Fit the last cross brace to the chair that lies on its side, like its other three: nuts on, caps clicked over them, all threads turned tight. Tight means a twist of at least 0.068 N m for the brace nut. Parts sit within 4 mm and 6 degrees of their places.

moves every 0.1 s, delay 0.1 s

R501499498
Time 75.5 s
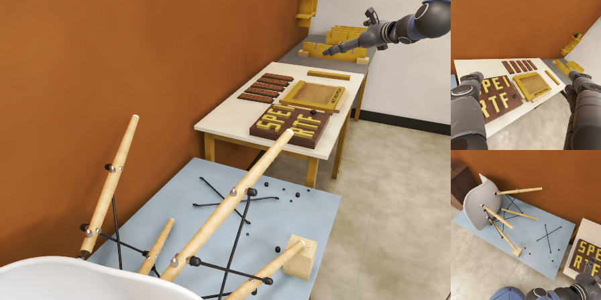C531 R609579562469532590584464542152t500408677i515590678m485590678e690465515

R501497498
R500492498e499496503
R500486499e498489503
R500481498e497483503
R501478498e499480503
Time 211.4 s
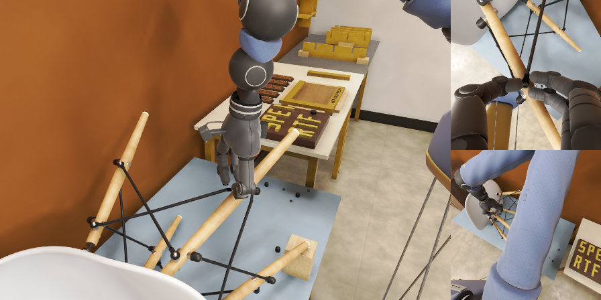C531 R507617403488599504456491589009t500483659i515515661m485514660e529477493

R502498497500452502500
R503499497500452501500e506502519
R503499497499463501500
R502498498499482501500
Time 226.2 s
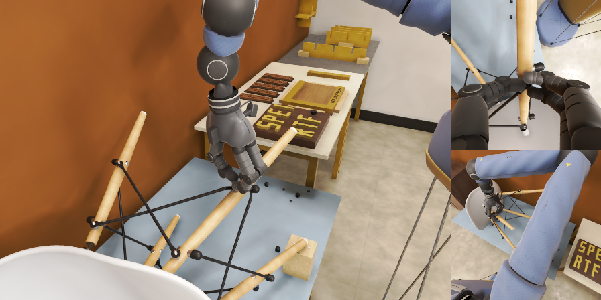C531 R510617407514599497554490417000t500488659i515505657m485513662e524504512

R503499497500548500500
R502499497500536500500t500503498m500495497e505508515
R502500498500519500500t500499500m500499500e504497506
R501499498500506500500t500498500i500502500m500501500
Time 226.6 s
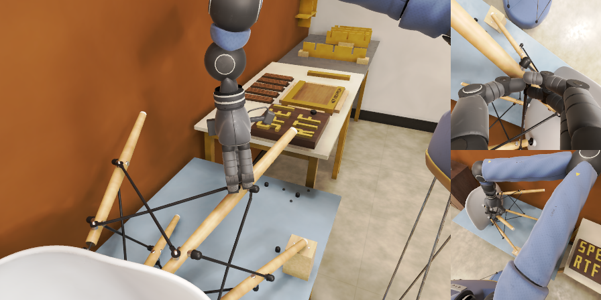C531 R510617406510599490499490401000t500488659i515504657m485513662e526507517

Rt500496500i500504500m500503500
Rt500496500i500505500m500505500
Ri500506501m500503499
Rt500499500i500506502m500500499
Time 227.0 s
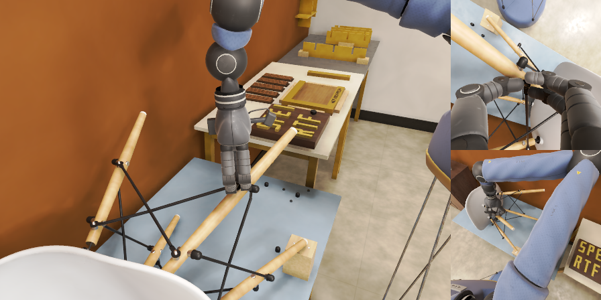C531 R510617406510599489497489401006t500484659i515509657m485516662e526507517

R502499500500488500500i500505502
R501499501500469500500i500503502e497492489
R500499501500455500500
R499498500500451500500i500501501e495483479
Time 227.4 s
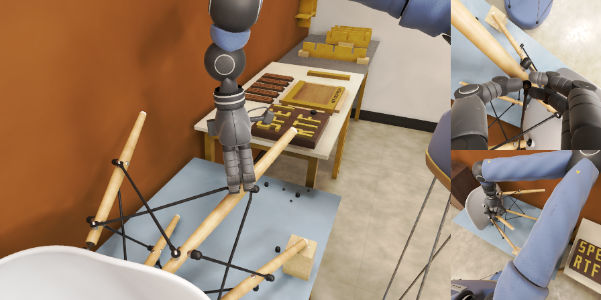C531 R510617406512599492525489404009t500483659i515514659m485516661e525504513

R500499501500450500500
R499498500500450500500
R499499500500450500500e496482476
R498499500500450501500
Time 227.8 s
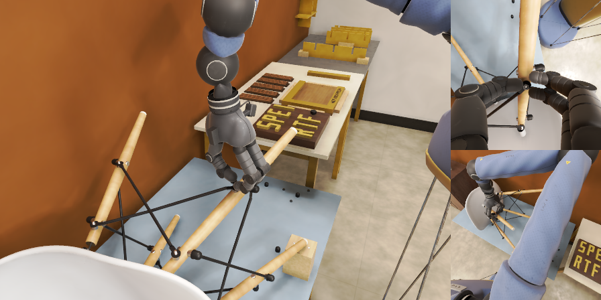C531 R509617407515599502583489445009t500483659i515514660m485516661e523496503

R498498499500448501500
R498498499501447501500e498483476
R498498498500447501500
R499499497500447500500e502483483
